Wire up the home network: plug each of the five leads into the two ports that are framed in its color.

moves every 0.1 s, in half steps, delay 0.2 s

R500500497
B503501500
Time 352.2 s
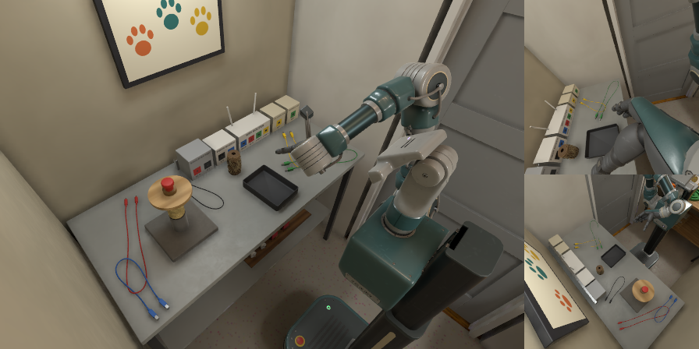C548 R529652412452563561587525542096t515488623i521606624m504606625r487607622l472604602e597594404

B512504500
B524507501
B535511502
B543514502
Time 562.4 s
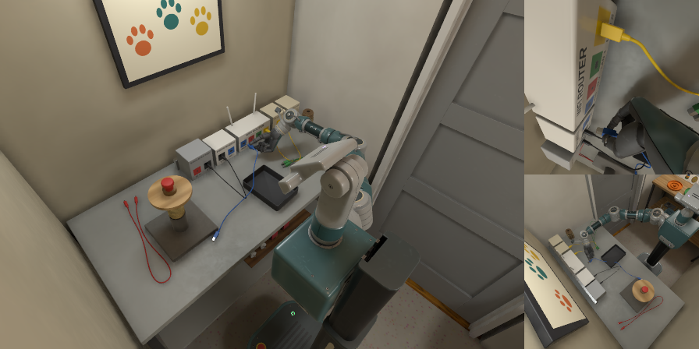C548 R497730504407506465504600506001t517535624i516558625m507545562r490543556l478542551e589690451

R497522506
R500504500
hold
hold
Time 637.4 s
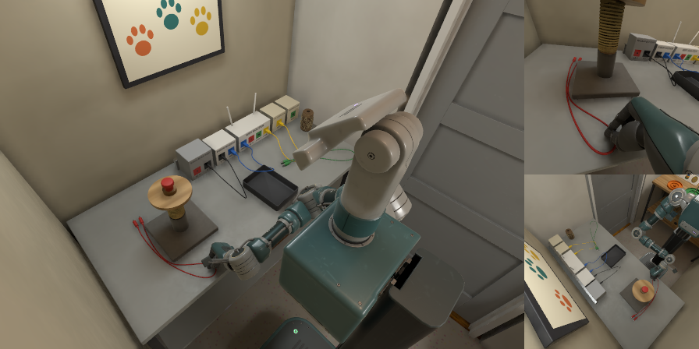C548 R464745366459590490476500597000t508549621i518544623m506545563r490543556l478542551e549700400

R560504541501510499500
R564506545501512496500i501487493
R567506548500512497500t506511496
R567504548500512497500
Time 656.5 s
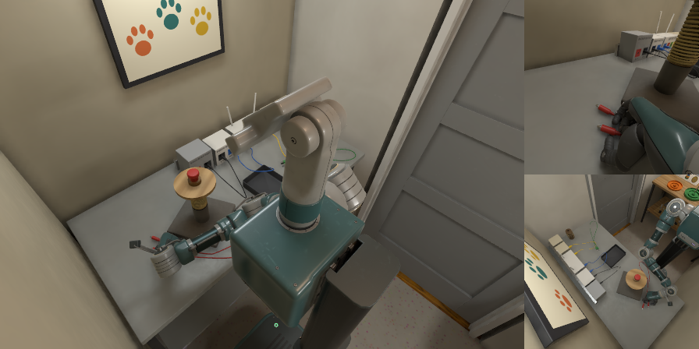C548 R414749381451587511522500598011t517529606i517565608m506544574r490540566l479539560e504701389

Ri501495500
Rt500501500i500495500
Rt500502500i500495500
Rt500503500i500495500
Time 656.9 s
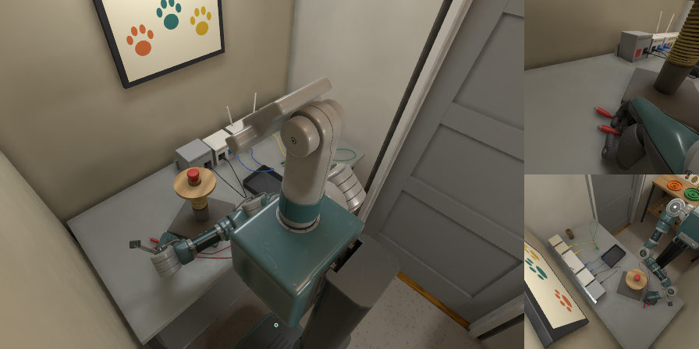C548 R414749381451587511522500598005t517532606i518560608m506544574r490540566l479539560e503701389

Rt500504500i501494499
Rt501502499i501496498
Rt501507496i502492495m500500497r500500497l500501498
Rt501512493i502488492l501500497
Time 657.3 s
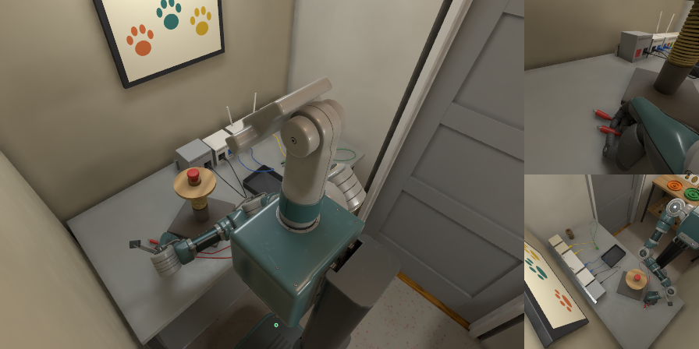C548 R414748381451587511522500598001t517534607i518556609m506544574r490540566l479539560e503701389

Rm500500497r500500497l501501497
Ri501488492m500500497r500500497l501501497
R500502497t502512494m500500497r500500497
Rm500500497r500500497l500500498
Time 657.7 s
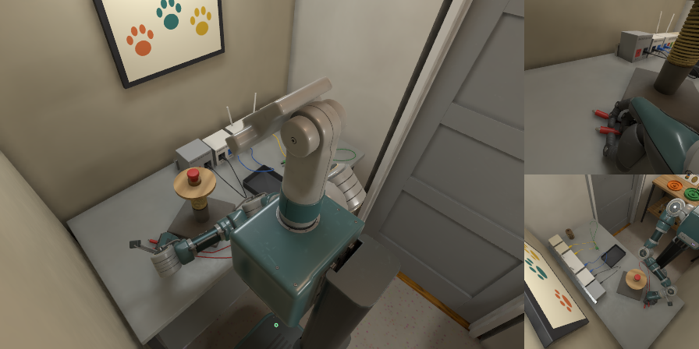C548 R414749381451587511522500598000t517534606i523556609m506544571r490540563l479539557e504701389

Rm500500497r500500497l500500498
hold
Rm500500497r500501497l500501498
Rr500500498
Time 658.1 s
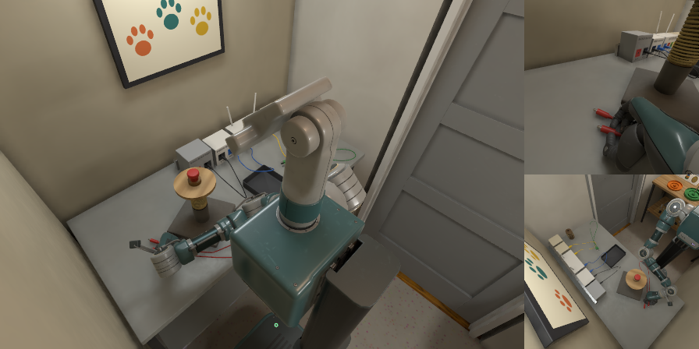C548 R414749381451587511521500598000t517534606i519556608m506544567r490540560l479540554e503701389

Rt501508496i501493495m500500501r500500501l501500500
Rt501501499i500502498m500501504r500498503l501499504
Rt500495501i499508499m500498506r499500505l500499504
Rt500494502i499509500m500500507r500500504
R501500499500502500500t500493502i499508501r500500503l500500502
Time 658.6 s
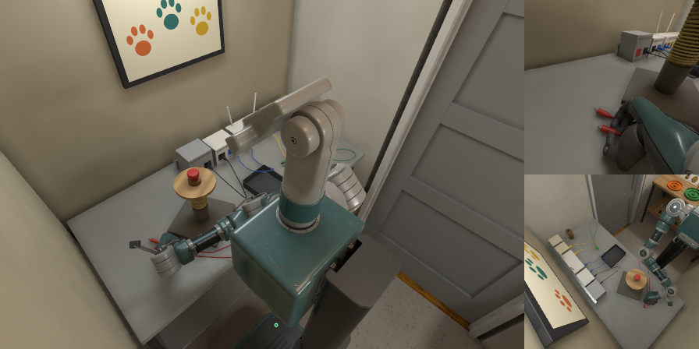C548 R414749381451587511521500598001t518535606i518557607m506544568r491539560l479540555e503701389

Rt500498500i499506501m500501503r500500503l500500502
Rt500500499r500500503
Rm500500501r500501503l500500502
R500504500r500501503
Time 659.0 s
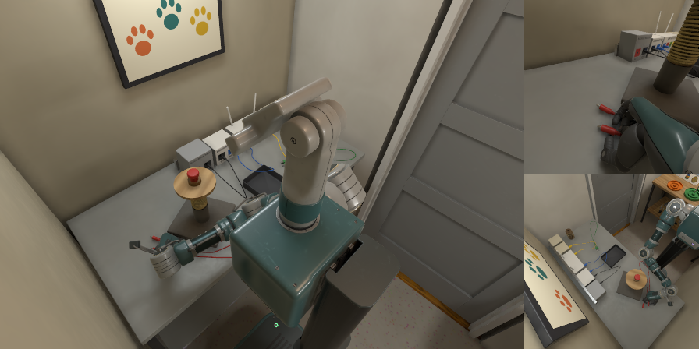C548 R414749381451587511522500597012t517528607i517566608m506544574r490539564l479540558e503701389

R500508500i500499500
R501510499r499501502l500499501
R501512499i500498500
Rt500502500r500501500
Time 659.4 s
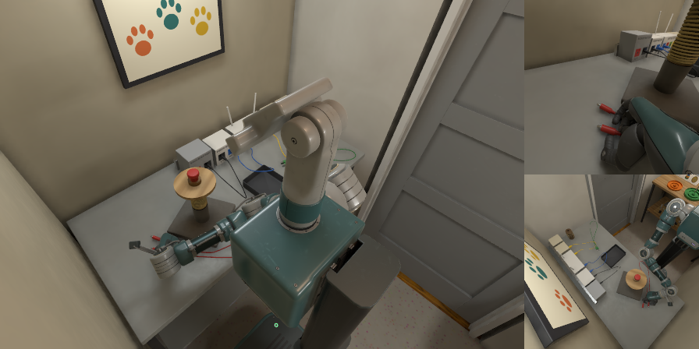C548 R414749381451587512522499597012t517529607i517567608m506544574r490540567l479540559e503701389

Rt500504500i500495500r500500499
hold
hold
Ri500496500
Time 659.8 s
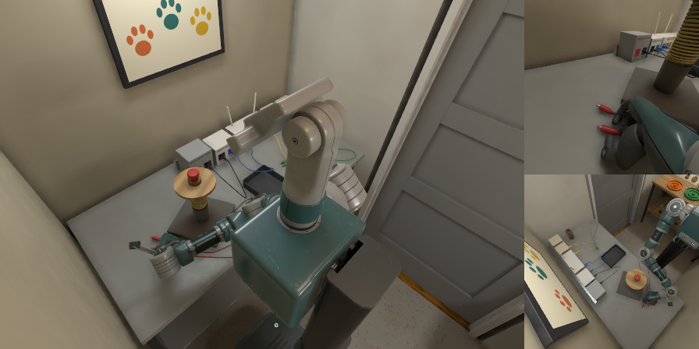C548 R414749381452587512523499597009t518531606i518565607m506544574r490540567l478539560e503701388

Rt499501500i500496500
Rt499502500i500496500
Rt499502500i500496500
Rt499503500i500496500
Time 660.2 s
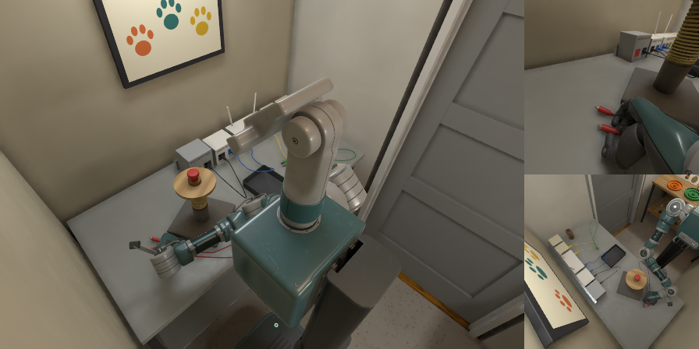C548 R414749381452587512523499597005t518533606i518563607m506544574r490540566l478539560e503701388

Ri500496500
Ri501495500
Rt500497500
Rt500500499i500498499l501500499
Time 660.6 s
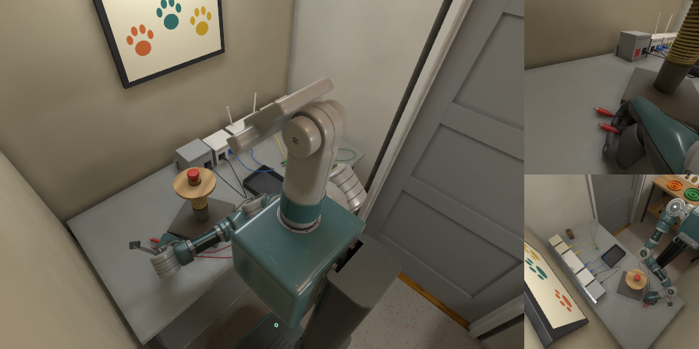C548 R414749381452587512523499597002t518535606i518561608m506544574r490540566l478539560e503701388

Rt500506497i501494497m500500497r500501498l501501498
Rt501511495i502490495r500500497l501500497
Rt501511495i502490495m500500497l501500497
Rm500500497r500500497l501500497
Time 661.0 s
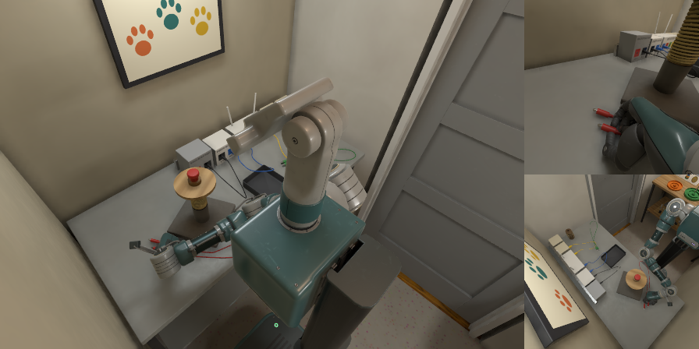C548 R414749381452587512523499597000t518536605i519559607m506544573r490540565l479539559e503701388

Ri501490495m500500497r501500497
Rt501510495m500500497r501500497l500500498
Rm500500497r500500497l500500498
hold
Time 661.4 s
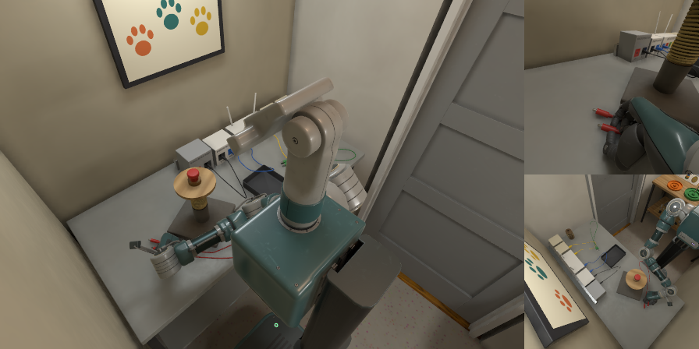C548 R414749381452587512523499597000t518537605i519558607m507544569r490540562l479539555e503701389

Rm500500497r500501497l500501498
R501506496
R507484495496498502500m500500497r500501498l500501498
R517458494492498503500
R541436494486500509500e537502539
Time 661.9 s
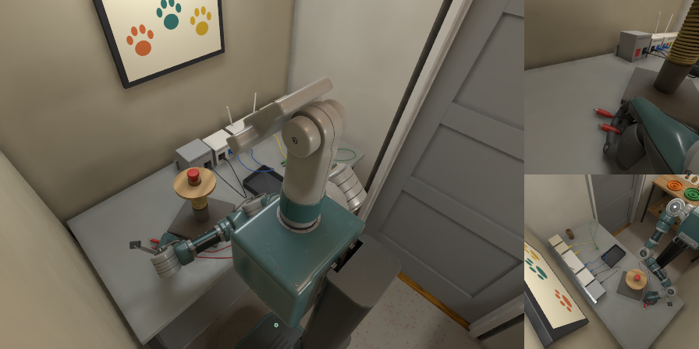C548 R414749381451586512522499597000t518537605i518558607m507544566r490540558l479540553e503701389

R569432493479500514500t500507497i501493497m500501499r500501499l500501499e562508548
R590444493474498517500t500506497i501494497e589516548
R600460491470498518500t501507497i502493497e608518544
R603472497467500519500t501508496i502491496r499502499e621514540
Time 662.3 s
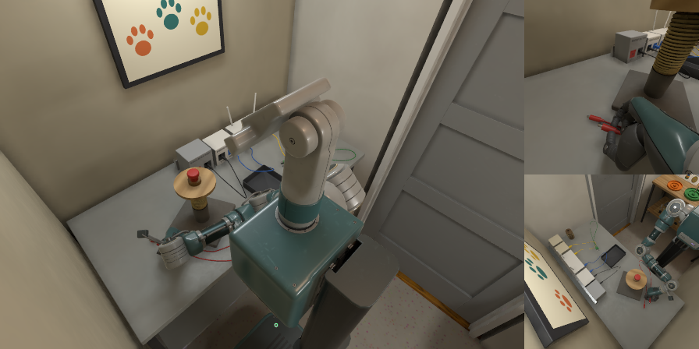C548 R422738380447584503522510597000t518537606i518558607m507544563r490541557l478541551e511702396

R605480504467502519500t502509495i502490495e630506535
R603484518465504517500t501510494i501489494e638492536
R599484533465508514500e641476539
R592484554467512510500t501511494e635458539
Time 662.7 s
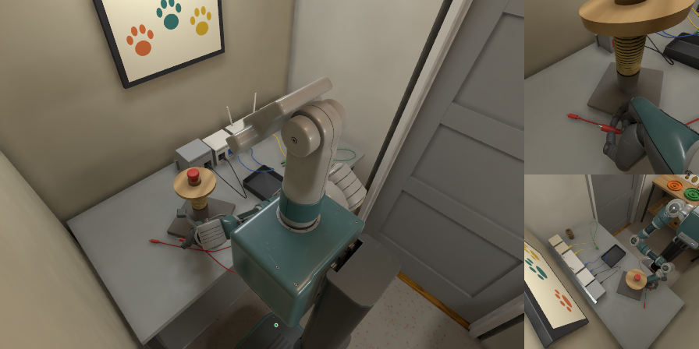C548 R443731379436575484518535592000t518536606i519558608m507545563r490543556l478541551e536705405

R582486567471516506500t501508496i502492496e626442539
R572488579473518503500t501504498i501495498e612430537
R559488586475518501500e598422535
R550492594475518501500e584420530
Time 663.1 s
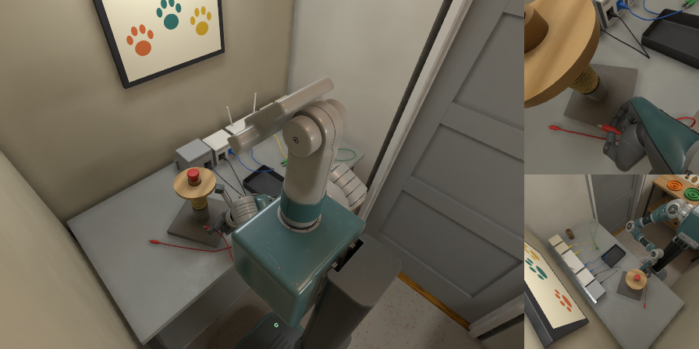C548 R463727389428564473522558579000t518537606i518558608m507545563r490543556l478541551e565697413

R539494600473520503500t500505498e569424525
R522496604472520507500t500506497i501494497e550436519
R505498605472520510500e530452514
R482502603472520513500t501507497i501493496
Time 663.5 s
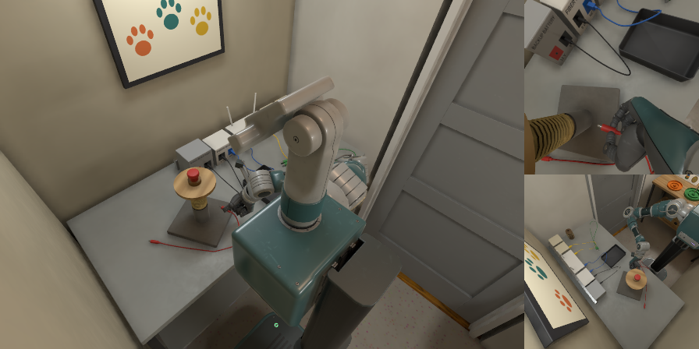C548 R474725409423558472531572562000t518536606i518558608m507545563r490543556l478541551e583681419

R462506598472518515500t501508496i501492495
R442512588473516518500t501509495i502491495
R432516578477514520500t501510495i502490495
R426520573480512519500t501511494i502489494
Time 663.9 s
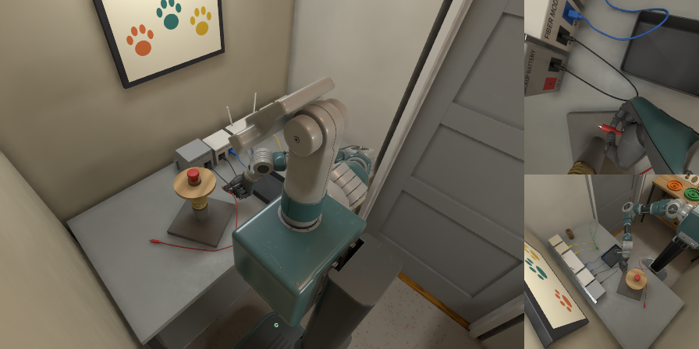C548 R471725432415544473532586541000t518536606i518558608m507545563r490543556l478541551e584676421

R428526567481512518500
R435534557485510513500
R446540548489508512500
R461542534493506507500
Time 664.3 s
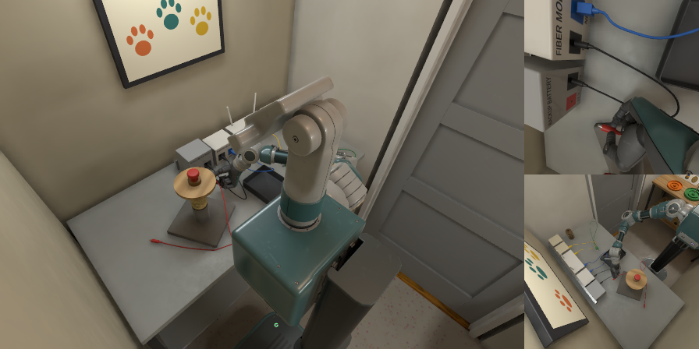C548 R455729449407527475522595523000t517536606i518557608m507545563r490543556l478541551e570685422

R474540522497504503500
R485524511t501510495i502491495
Rt501506497i501494497
Rt501508496i501493496
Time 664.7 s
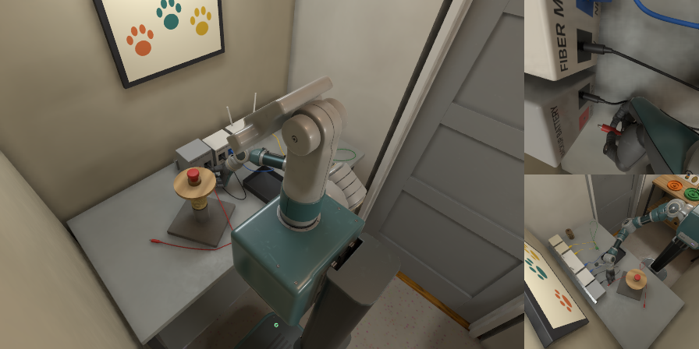C548 R446738457405520478517597516000t517536606i518557608m507545563r490543556l478541551e558691420

Rt501509496i502492496
R500506497t501511494i502490494
R496506499503496494500t501513494i502489494
R493504502507494490500i502489493
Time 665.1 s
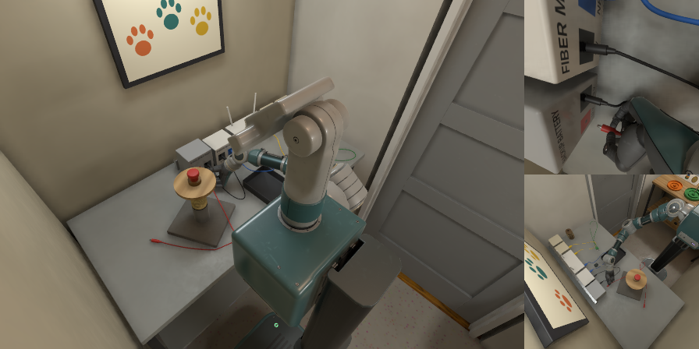C548 R446738458404520479517597516000t517536606i518557608m507545563r490543556l478541551e556691421

R490504505506494487500e481484515
R490502505506494487500t502513493
R492502506
R492502506503498497500
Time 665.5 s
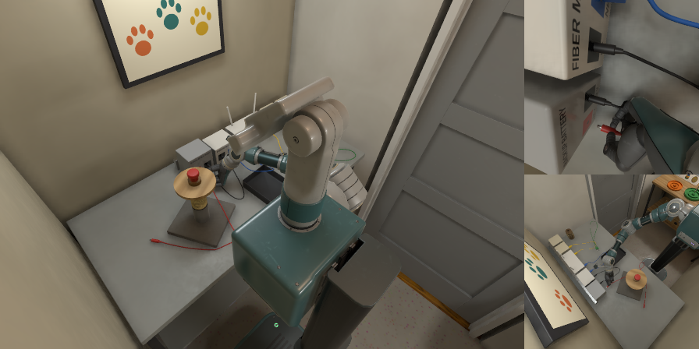C548 R445739459406526477522596519000t517536606i518557608m507545563r490543556l478541551e553689423

R492502503
R492502503
hold
hold
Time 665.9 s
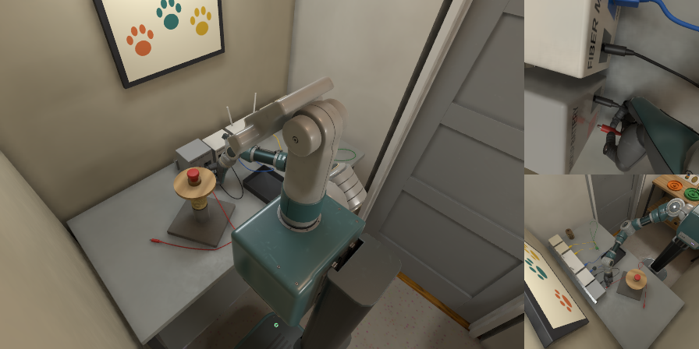C548 R443739461408532476527594522000t517536606i518557608m507545563r490543556l478541551e550688424

hold
hold
hold
R500496500
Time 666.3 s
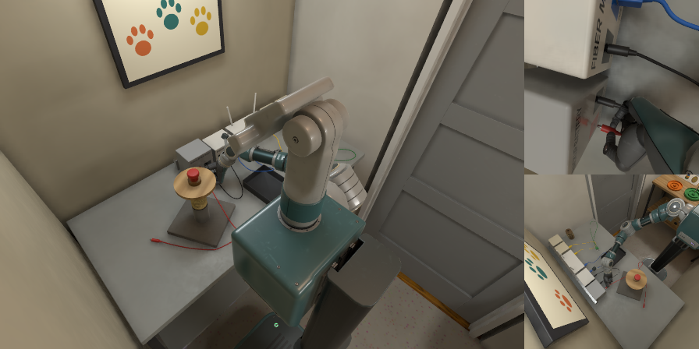C548 R442740461408532476527594522000t517536606i518557608m507545563r490543556l478541551e549687424

R501492501
hold
hold
hold
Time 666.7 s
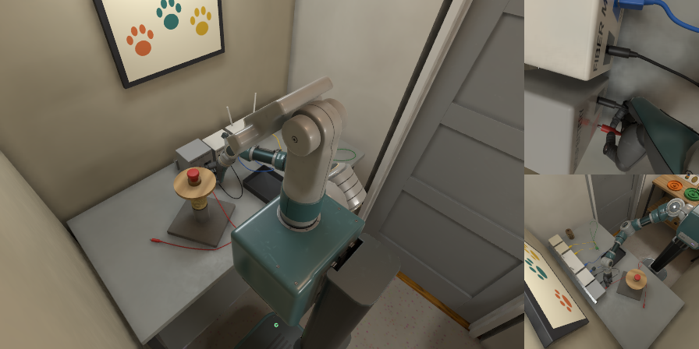C548 R442739462408532476527594522000t517536606i518557608m507545563r490543556l478541551e549687424

hold
R500496500
R500494500
R497494500
R496496502
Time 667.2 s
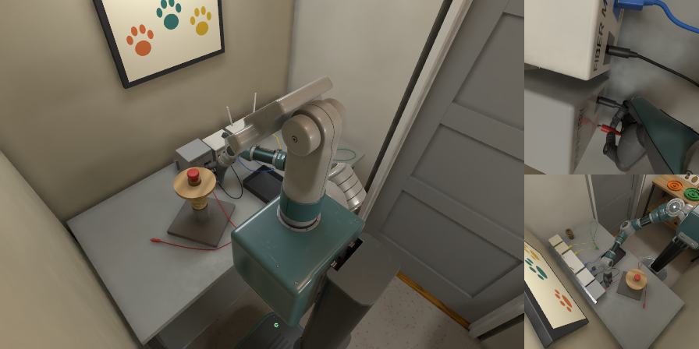C548 R442739462408531476526594522000t517536606i518557608m507545563r490543556l478541551e549687424

R493498505
R493498505
hold
hold
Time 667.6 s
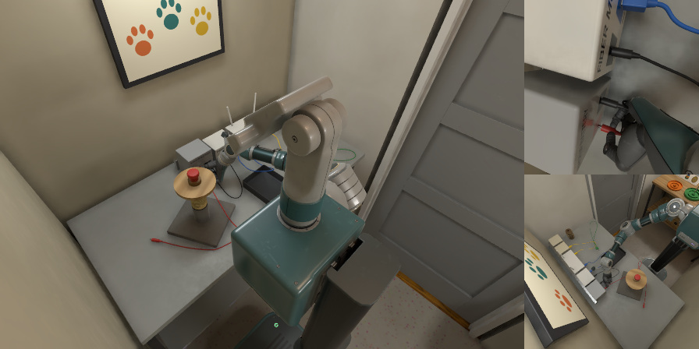C548 R442738463408531476526594522000t517536606i518557608m507545563r490543556l478541551e548687424

hold
Rt502515492i503487492
R494498503t503520488i504482488
R492498506i504482487
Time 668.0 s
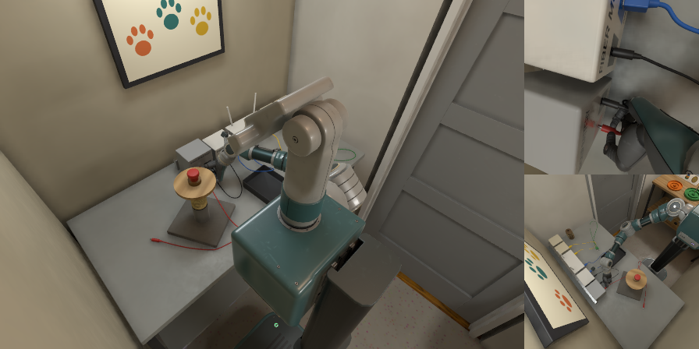C548 R441738463408531476526594522000t517536606i518557608m507545563r490543556l478541551e548687424

R490496508
R490496508t504520487
R489496509
R488494510
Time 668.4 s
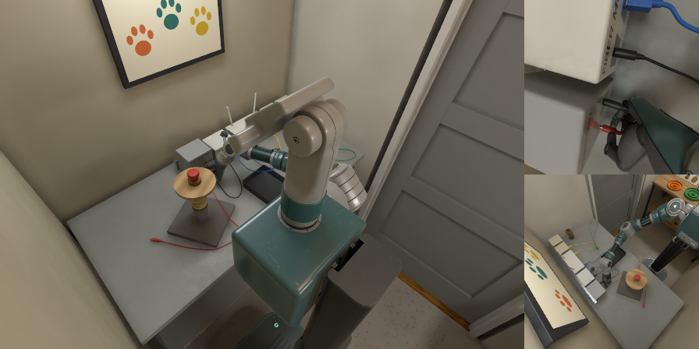C548 R441739464408532476527594522000t516536606i518557608m507545563r490543556l478541551e546687424

R486494512
R485494513
R484496512
R485496513
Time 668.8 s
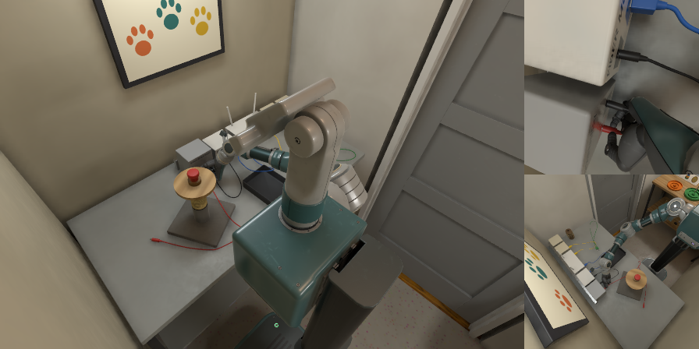C548 R440739465408532476527594522000t515537606i519557608m507545563r490543556l478541551e545687424

R499500499500500500500
R500498497
hold
R497498500501498501500
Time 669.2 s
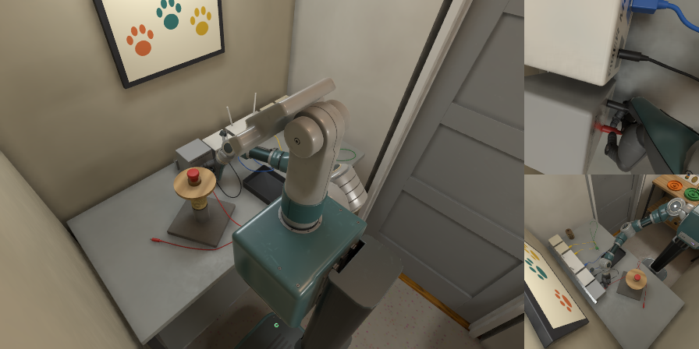C548 R440739465408532477527594521000t515536606i519557608m507545563r490543556l478541551e544687424

hold
hold
R500498497500500500500
hold
hold
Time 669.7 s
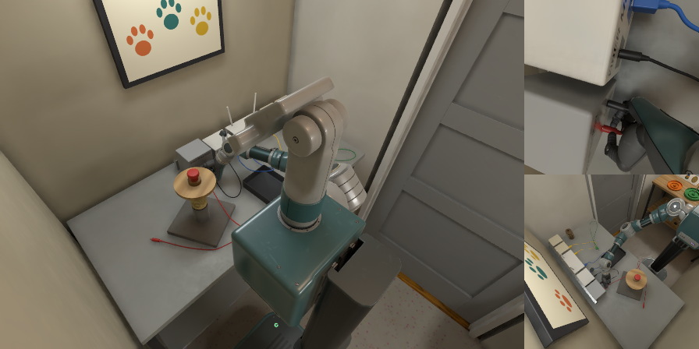C548 R440739465408532476527594522000t515537606i519557608m507545563r490543556l478541551e544687424

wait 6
Rt504518489i503484489m500500501r500500501l500500501
R499496499t503507496i501494495m500499505r500499502l501499503
R499496499501498501500t502496501i499506499m500498508r500498505l501498507
Rt501490501i498510500m500500507r500498508l501498504
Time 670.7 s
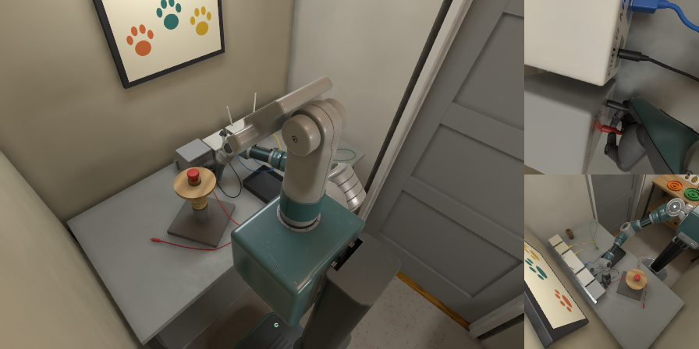C548 R440739465408532476527594521000t516536606i519557608m507545563r490543556l478541551e545687424

Rt502489501i499510500m500501505
R499498499t500492500i499508500m500501505r500499505l500500502
Rt500498499i499506500r500500502l500500503
Rl500500502
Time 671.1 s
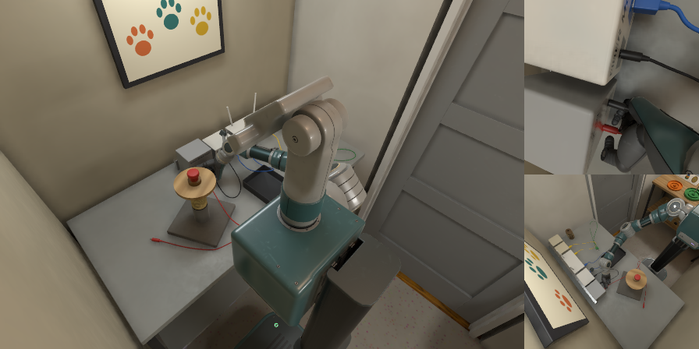C548 R440738465408531476526594522013t517527607i517566607m507544572r490541564l479539556e545687424

Rt500501500r500500501l501500502
R503504497i500503501
hold
Ri500502501
R515498495
R537490495i500501500
R554468495
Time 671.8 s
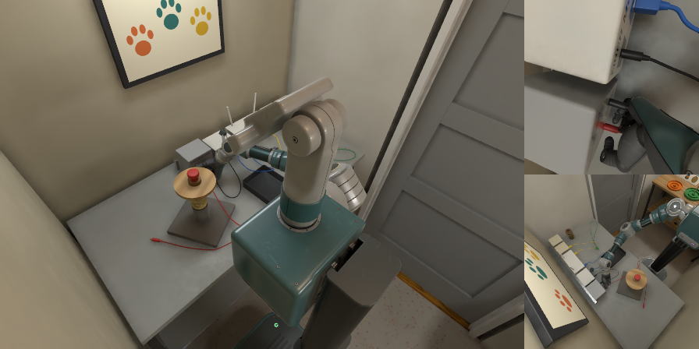C548 R439738465408531476526594522015t517527606i517569608m507544575r490540567l479539560e545687424

R558438493503500500500i500498500
R556422480501496496500
R552422461501488490500i500497500
R552436439502482486500i500497499
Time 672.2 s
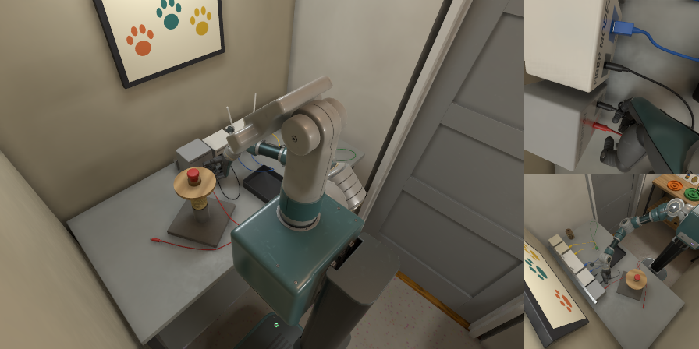C548 R449731465408532476527594523015t517527606i517570608m507544575r490540567l479539560e556684426

R556456424502478483500
R557472414502476480500e548464506
R557480411503476479500
R555484410503474479500
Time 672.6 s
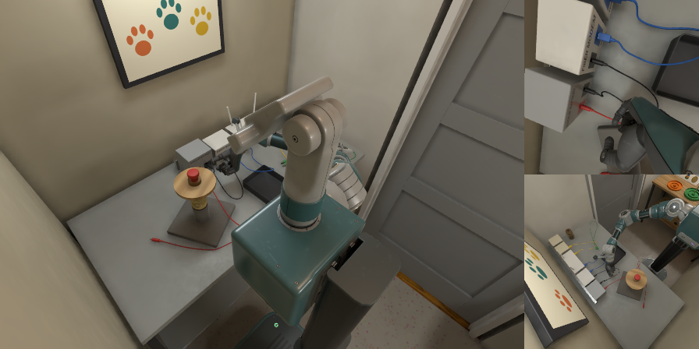C548 R461718453414540468532591527014t517527606i517567608m507544575r490540567l479539560e569677428

R555490407503474479500
R552494404506474478500
R548496403509472478500
R538498399512472481500
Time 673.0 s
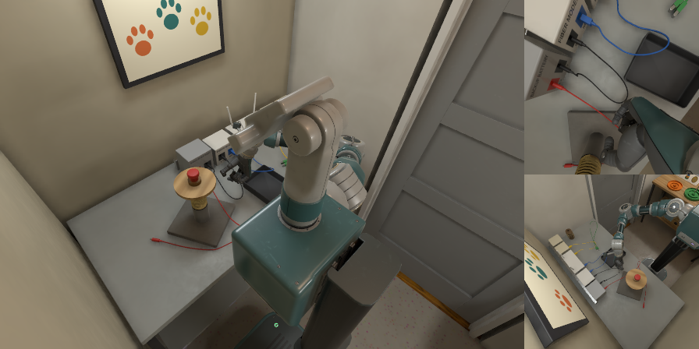C548 R473715435428553455540584536014t517527606i517567608m507544575r490540567l479539560e577670428

R525500395515472484500
R510506393519472485500
R494510397524472489500
R474514404525472496500
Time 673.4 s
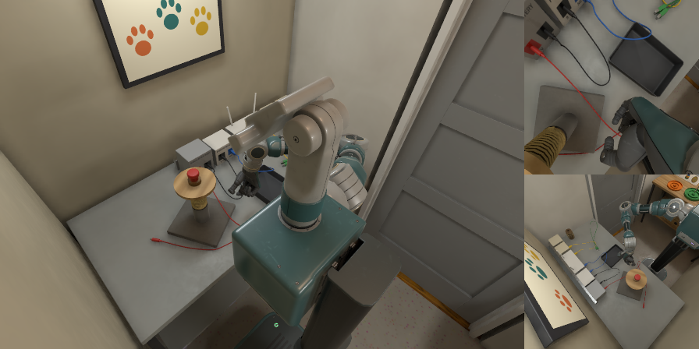C548 R482715414446566448543575551014t517527606i517567608m507544575r490540567l479539560e579669428

R459518409527474500500
R442522415527476506500
R428526424529478510500e396550481
R420528430527480511500e397542477
